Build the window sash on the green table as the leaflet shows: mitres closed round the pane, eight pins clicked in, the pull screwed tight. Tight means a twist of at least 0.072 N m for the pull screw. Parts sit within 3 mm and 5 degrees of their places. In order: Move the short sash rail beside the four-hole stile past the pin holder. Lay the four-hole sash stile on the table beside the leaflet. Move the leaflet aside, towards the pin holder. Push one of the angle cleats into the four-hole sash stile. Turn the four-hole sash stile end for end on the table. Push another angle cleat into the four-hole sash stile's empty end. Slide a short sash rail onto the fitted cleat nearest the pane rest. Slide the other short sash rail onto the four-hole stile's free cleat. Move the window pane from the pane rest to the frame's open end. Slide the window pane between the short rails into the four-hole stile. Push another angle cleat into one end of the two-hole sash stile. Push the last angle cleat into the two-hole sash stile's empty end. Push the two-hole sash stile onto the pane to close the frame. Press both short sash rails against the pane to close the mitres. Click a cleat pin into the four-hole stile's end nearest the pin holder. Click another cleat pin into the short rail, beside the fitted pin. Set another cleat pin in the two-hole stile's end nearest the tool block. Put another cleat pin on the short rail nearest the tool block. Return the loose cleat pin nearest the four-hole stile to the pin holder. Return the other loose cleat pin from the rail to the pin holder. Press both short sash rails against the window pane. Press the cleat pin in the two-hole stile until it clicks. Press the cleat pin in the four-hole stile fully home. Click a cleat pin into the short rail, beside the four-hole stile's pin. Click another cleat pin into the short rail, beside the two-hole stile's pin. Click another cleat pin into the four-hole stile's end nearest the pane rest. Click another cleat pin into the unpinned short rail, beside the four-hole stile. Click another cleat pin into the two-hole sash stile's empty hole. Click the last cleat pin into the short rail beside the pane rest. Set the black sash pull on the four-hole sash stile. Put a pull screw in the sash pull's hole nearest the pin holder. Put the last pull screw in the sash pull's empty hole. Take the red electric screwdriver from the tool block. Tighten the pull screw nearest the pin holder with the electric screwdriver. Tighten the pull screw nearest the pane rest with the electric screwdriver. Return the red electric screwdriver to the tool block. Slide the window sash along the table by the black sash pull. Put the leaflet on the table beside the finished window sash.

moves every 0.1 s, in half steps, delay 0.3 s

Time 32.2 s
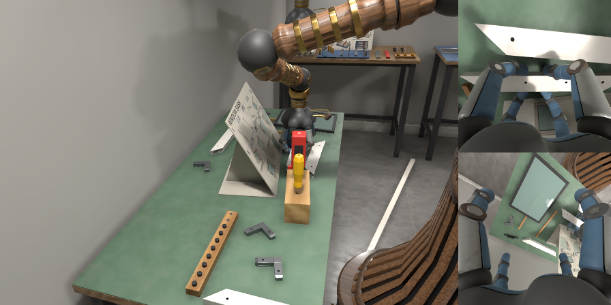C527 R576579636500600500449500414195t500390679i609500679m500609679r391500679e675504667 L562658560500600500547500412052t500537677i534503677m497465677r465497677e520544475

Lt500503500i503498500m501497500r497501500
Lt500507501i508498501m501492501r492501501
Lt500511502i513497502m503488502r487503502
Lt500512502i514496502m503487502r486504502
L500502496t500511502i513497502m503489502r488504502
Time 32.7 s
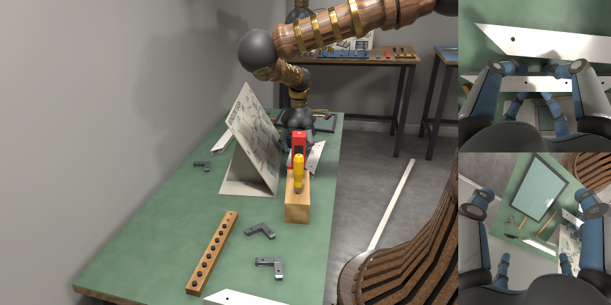C527 R576579636500600500449500414195t500390679i609500679m500609679r391500679e675504667 L562658560500600500547500412057t500539677i536503677m497463677r463496677e520544475

L500500496i510498502m502491502r491503502
L500480496t500502501i504499501m501496501r496501501
L500456496t500495499i494500499m500505499r505500499
L497426497t500488496i483501495m499517495r517499495e487456494
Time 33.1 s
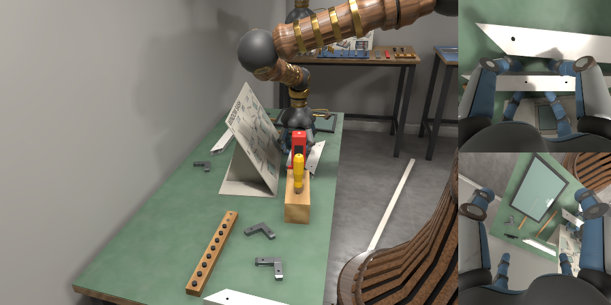C527 R576579636500600500449500414195t500390679i609500679m500609679r391500679e675504667 L562658560500600500547500412080t500551679i549499678m500451678r451500678e520544475

L492402495500498500500t500484495i476501492m499524492r524499492e484440491
L479390491t500501501i501501501m500499501r499499501e482432481
L470384490499498498500i511500504m500489504r489500504e484430474
L466380490499496498500e486430469
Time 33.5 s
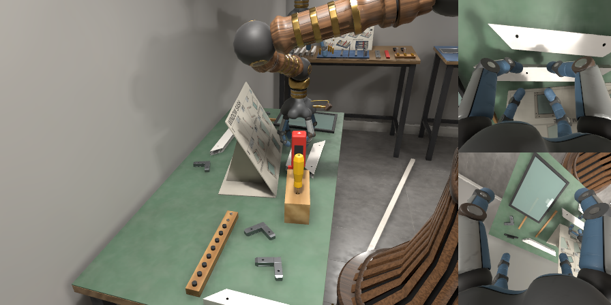C527 R575579636500600500449500414195t500390679i609500679m500609679r391500679e675504667 L561646560500600500547500412066t500544677i541499676m500459676r459501676e518538474

L463378489i506500502m500494502e488424470
L465378488498498501500
L463380489498496501500
L458384486e498434467
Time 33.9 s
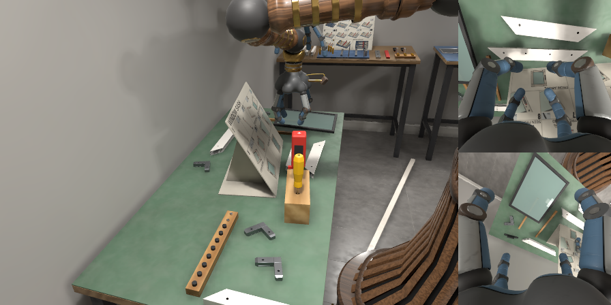C527 R576579636500600500449500414195t500390679i609500679m500609679r391500679e675503667 L555620558500600501549500413075t500548679i547500678m500453678r453500679e514523467

L446390482499496498500e501434463
L426408475
L407434470498496501500
L391464467498496501500
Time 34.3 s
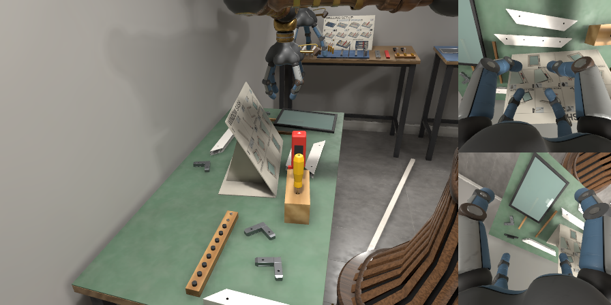C527 R576579636500600500449500414195t500390679i609500679m500609679r391500679e675504667 L546594556500600500551500414076t500548679i548500679m500452679r452500679e513507460

L382488467500496500500e502500461
L386498465500496500500e501506465
L395498468e501504476
L421498475501498502500
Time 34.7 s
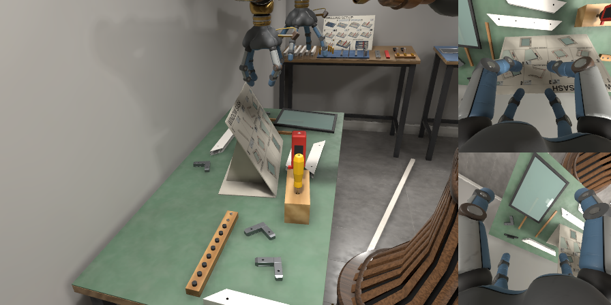C527 R576579636500600500449500414195t500390679i609500679m500609679r391500679e675504667 L524583550500600500554500416076t500548679i548500679m500452679r452500679e513499448

L446498482
L475498490
L494498496
hold
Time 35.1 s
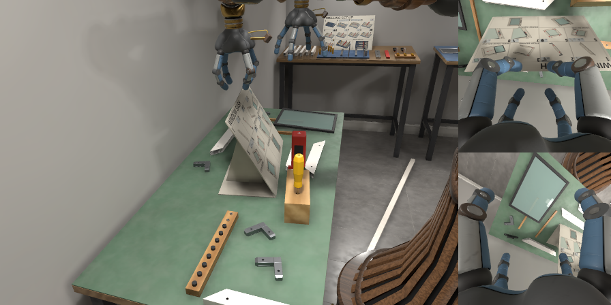C527 R575579636500600500449500414195t500390679i609500679m500609679r391500679e675503667 L504583544501600500555500417076t500548679i548500679m500452679r452500679e514500441

hold
L501500497
hold
L500500496
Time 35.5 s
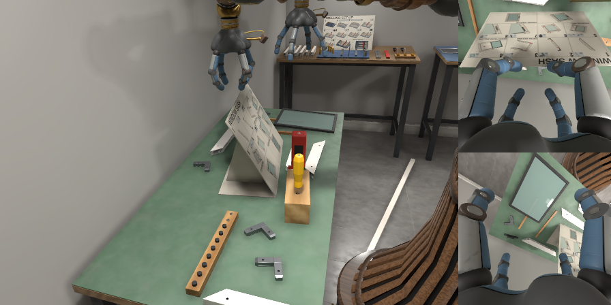C527 R575579636500600500449500414195t500390679i609500679m500609679r391500679e675503667 L502582544500600500555500417076t500548679i548500679m500452679r452500679e514500440

L500500496
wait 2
Lt500498500i497500500m500503500r502500500
Lt500493500i492500500m500508500r508500500
Lt500488500i488500500m500512500r512500500
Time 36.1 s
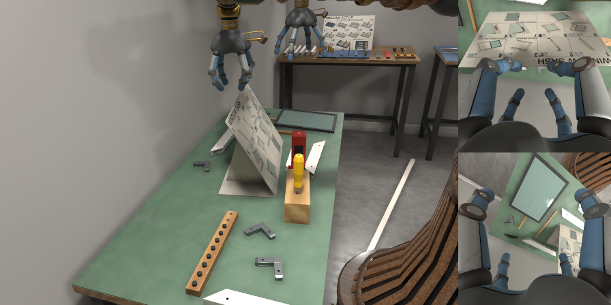C527 R575579636500600500449500414195t500390679i609500679m500609679r391500679e675503667 L501583544500600500555500417076t500548679i548500679m500452679r452500679e514500440

Lt500497499i494500498m500506498r505500498
Lt500499500i498500500m500502500r501500500
Lt500497500i498500500m500502500r503500500
Lt500494499i492500498m500508498r508500498
Lt500499500i499500500m500501500r500500501
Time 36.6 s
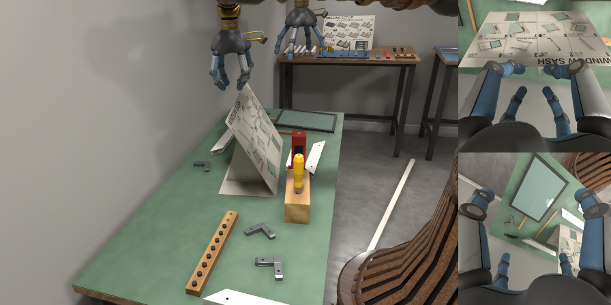C527 R575579636500600500449500414195t500390679i609500679m500609679r391500679e675503667 L501583544500600500555500417057t500539679i538500679m500462679r461500678e514500440

Lt500499500i499500500m500501500r501500500
Lt500494498i493500497m500507497r507500497
Lt500501500i500500501m500500501r501500500
Lt500496499i493500498m500507498r507500498
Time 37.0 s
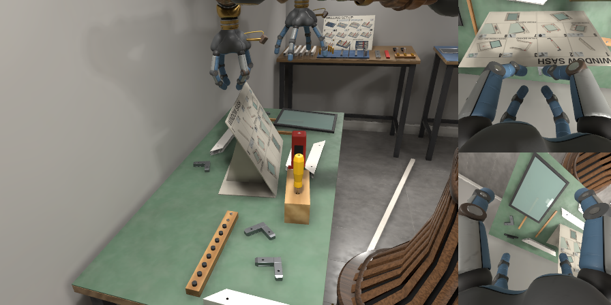C527 R575579636500600500449500414195t500390679i609500679m500609679r391500679e675503667 L501583544500600500555500417052t500537678i535500678m500465678r464500678e514500440

L501500497t500503501i505500502m500496502r496500502
L505512490499498496500t500501501i504500501
L509526484498498490500m500495502
L511534485498498488500
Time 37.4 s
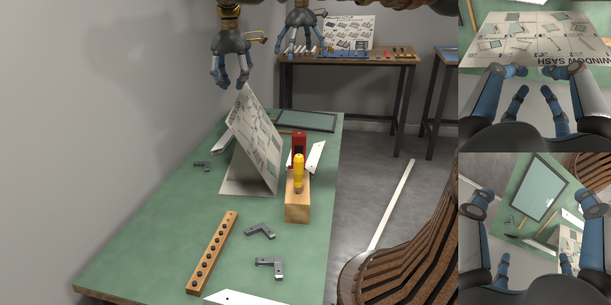C527 R575579636500600500449500414195t500390679i609500679m500609679r391500679e675503667 L501583544500600500555500417045t500534677i531500677m500469677r469500677e514500440

L512538487497498486500e497528510
L512540491497500486500
L513540495499500487500
L514536497499500487500
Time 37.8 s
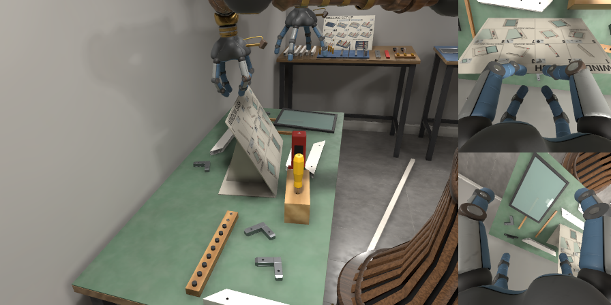C527 R575579636500600500449500414195t500390679i609500679m500609679r391500679e675504667 L503589541507600498556495418051t500536678i536500678m500465679r464500678e514505439

L509530496498500490500
L506516498498500494500
hold
L504498499
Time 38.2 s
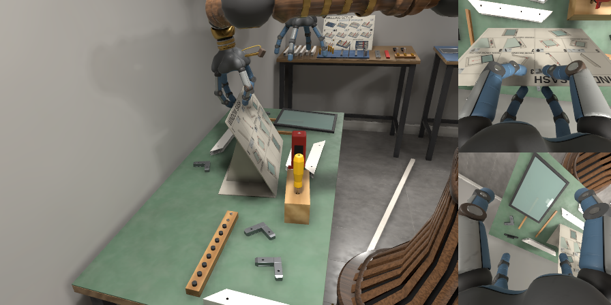C527 R575579636500600500449500414195t500390679i609500679m500609679r391500679e675504667 L506598540517598497555488418052t500536678i536500678m500465679r464500678e513512440

hold
hold
hold
hold
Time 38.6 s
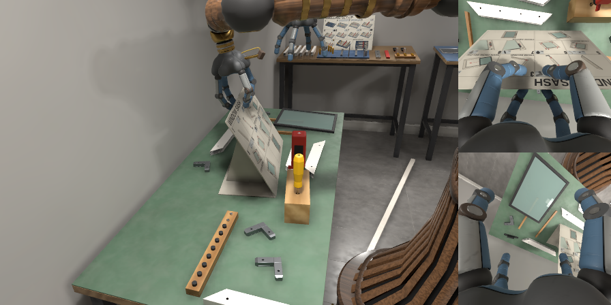C527 R575579636500600500449500414195t500390679i609500679m500609679r391500679e675504667 L506599540519598496555486418052t500536678i536500678m500465679r464500678e513514441

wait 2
Rt500505500i495500500m500495500r505500500 Lt500496501i496500501m500505500r504500501
Rt500510500i490500500m500490500r510500500
Rt500511500i489500500m500489500r511500500 Lt500495500i495500500m500505500r505500500
Rt500509500i489500500m500489500r511500500 Lt500494500i494500500m500506500r506500500
Rt500506500i489500500m500489500r511500500 Lt500494500i494500500m500505500r506500500
Rt500505500i489500500m500489500r511500500 Lt500495500i494500500m500506500r505500500
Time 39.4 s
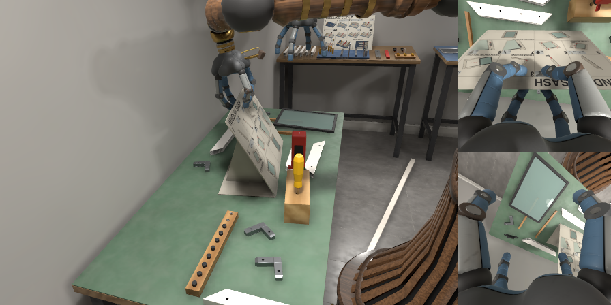C527 R575579636500600500449500414188t500396679i604500679m500604679r396500679e675504667 L506599540519598496555486418046t500533679i533500679m500468679r467500679e513513441

Rt500506500i489500500m500489500r511500500 Lt500494500i494500500m500506500r506500500
Rt500507500i489500500m500489500r511500500 Lt500494500i494500500m500506500r506500500
Rt500508500i489500500m500489500r511500500 Lt500494500i494500500m500506500r506500500
Rt500508500i489500500m500489500r511500500 Lt500494499i493500499m500506499r506500499
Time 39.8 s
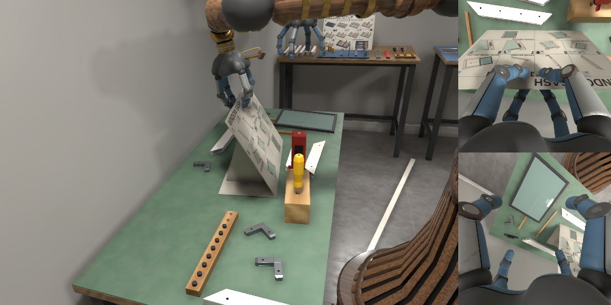C527 R575579636500600500449500414164t500406679i590500679m500590679r410500679e675504667 L506599540519598496555486418033t500526679i527500679m500474679r473500679e513513441

Rt500509500i489500500m500489500r511500500 Lt500494499i493500499m500506499r506500499
Rt500509500i489500500m500489500r511500500 Lt500494500i494500500m500506500r506500500
Rt500509500i488500500m500488500r512500500 Lt500501500i499500500m500505500r505500500
Rt500509500i488500500m500488500r512500500 Lt500502500m500505500r505500500
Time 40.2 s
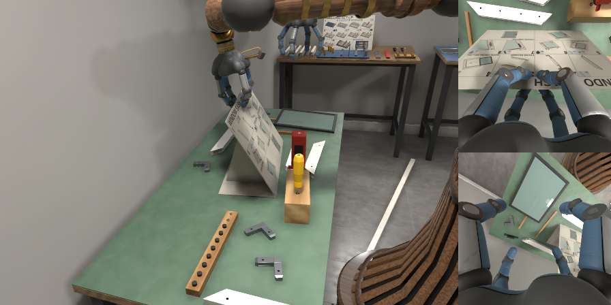C527 R575579636500600500449500414141t500416679i576500679m500576679r424500679e675504667 L506599540519598496555486418019t500519679i520500679m500481679r480500679e513513441

Rt500509500i488500500m500488500r512500500 Lm500506499r506500499
Rt500511500i489500500m500489500r511500500 L501498497m500501499r506500499
Rt500512500i494500500m500494500r506500500 Lt500496498i494499497m500505497r504500497
Rt500512500i496500500m500496500r504500500 Lt500491495i486499493m500512493r511500493
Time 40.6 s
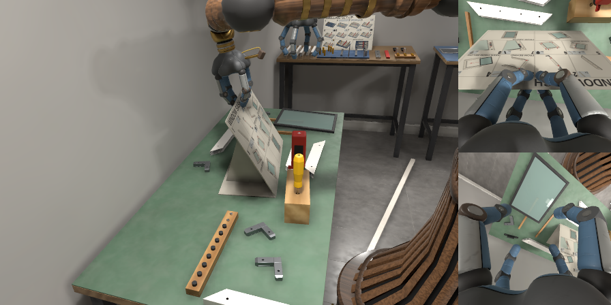C527 R576579636500600500449500414116t500427679i563500679m500563679r437500679e675504667 L506599540519598496555486418012t500517679i517500680m500486680r485500679e513513441

Rt500502499i496500499m500496499r504500499 Lt500489494i483499491m500515491r514500491
Rt500505498i490500497m500490497r510500497 Li485499492m501515491
Rt500505500i500500499m500500499r500500499 Lt500494497i488497493r515501491
Rt500506499i495500499m500495499r505500499 Lm502515491
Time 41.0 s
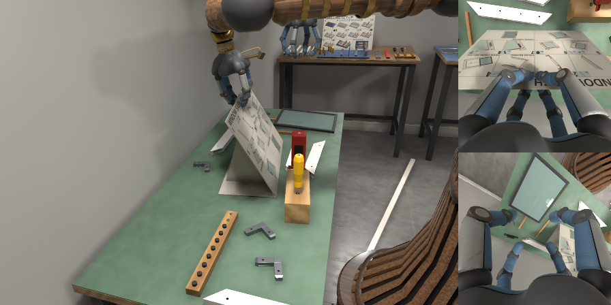C527 R575579636500600500449500414092t500442679i553500679m500553679r447500679e675504667 L506599540519598496555486418008t500515678i516501679m500488679r487500679e513513441

Rt500499501i505500502m500505502r495500502
Rt500501500 Li489496494
Rt500501501i504500501m500504501r496500501 L509492496
L529482493
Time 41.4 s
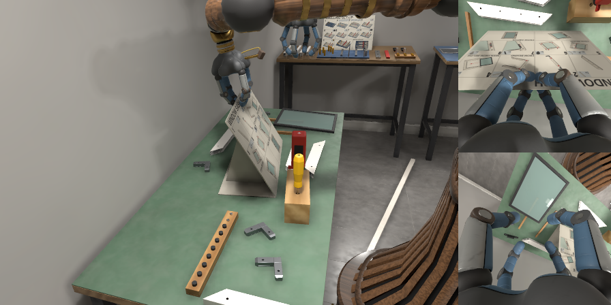C527 R575579636500600500449500414081t500447678i548500678m500548678r452500678e675504667 L506599540519598496555486418006t500514677i513502678m499488679r488500679e513514441

L548476490i489495494e500482489
L556472489t500493496i488494493m501516490r516501490e501484487
R501504491500506500500 L560474488502500499500t500492496i487495492m501518489r518501489e502488484
R498516477500516500500 L561476487t500491495i485495491m501520488r520501488e502486489
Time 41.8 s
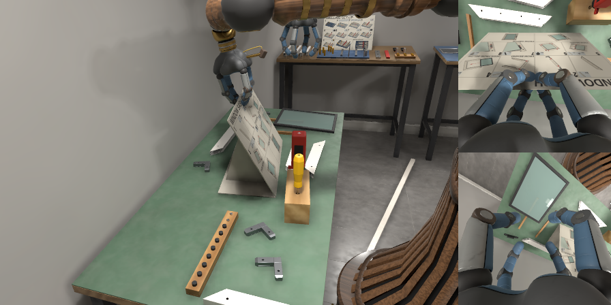C527 R575579636500600500449500414083t500448679i551500679m500551679r449500679e675504667 L509598540519598496555486418005t500514677i513502678m499489678r488500679e513513440

R495528459500530500500 L557472486t500490495i484495490m501520487r520501487
R490542442500544500500 L547462488t500490494
R489556427500556500500 L532450490i484494490
R487562417500564500500 L512438491
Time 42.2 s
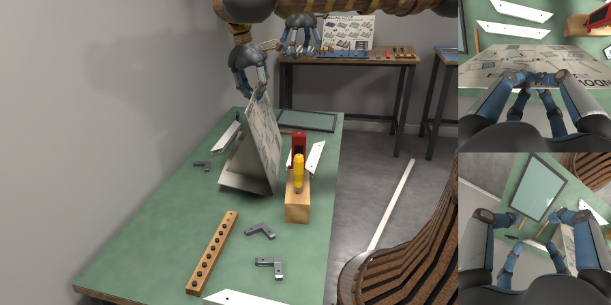C527 R575581634500600500444500417083t500448679i551500679m500551679r449500679e674505667 L522592537518598497556487418004t500513677i512501677m500489678r489500678e514508436

R487566411500568500500e439544487 L493440483499502498500
R485566411501568502500e435546482 L471460460
R485566411501568502500e436552480 L455480440500502500500
R486566409500570500500 L449492430500504500500e513498450
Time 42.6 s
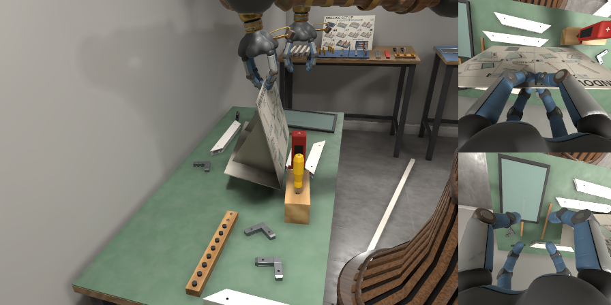C527 R572593619500600500415500447083t500448679i551500679m500551679r449500679e665512666 L529582535518598497555487418004t500513677i512501677m500489678r489500678e515503433

R486566409500570500500 L448496428e515496449
R487568411498570501500 L448498428500502500500e515502451
R489570410498572501500 L448498428500504500500i484493490m500519488e516506453
R486570409501574502500 L448496428e518502452
